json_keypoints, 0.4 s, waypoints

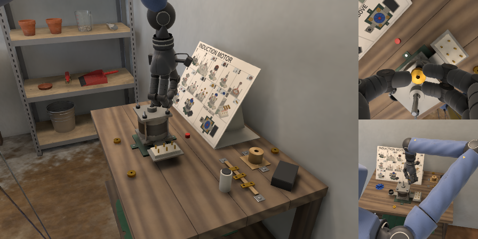R 705 -94 168, 6 5 -100, -65 -76 -8, 14, tips 0 -21 159, 15 15 160, -15 16 160. Base. Camera 481 -882 542, 28 84 -47, 95 -31 0
{"arm": {"points": [697.4, -99.4, 287.3, 716.2, -80.5, 169.0, 694.0, -106.5, 166.3], "thumb": [0.0, -21.1, 158.8], "index": [15.2, 15.4, 160.5], "middle": [-15.2, 16.0, 160.1]}, "base": [0.0, 0.0, 0.000]}

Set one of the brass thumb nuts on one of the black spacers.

{"arm": {"points": [697.2, -99.8, 276.7, 712.1, -84.8, 158.2, 699.1, -100.1, 156.3], "thumb": [0.0, -16.2, 156.6], "index": [15.2, 11.5, 158.5], "middle": [-15.2, 12.0, 158.1]}, "base": [0.0, -0.1, 0.000]}
